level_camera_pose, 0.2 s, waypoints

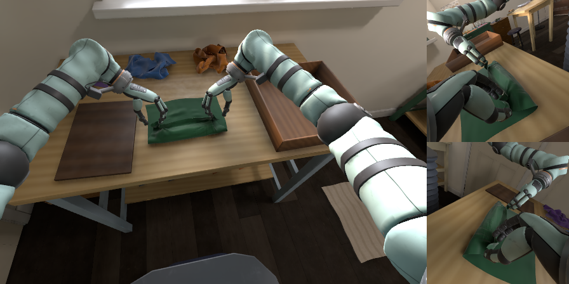R 34 442 388, 2 93 -36, -99 -3 -15, 28, tips 13 19 105, 17 60 106, 3 60 105. L -156 444 354, 10 93 -35, -98 3 -21, 29, tips 13 -18 104, 17 -60 105, 4 -60 105. Base. Camera 488, 4 84 54, 100 -5 0
R508610347502593464401497485028t500500500i500500500m500500500 L461611338510593465402503479029t500500500i500500500m500500500 B500500500

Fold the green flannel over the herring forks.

R508608346501596473401497486025t500502500i500499500m500499500 L462608337508596474402503479024t500496500i500501500m500501500
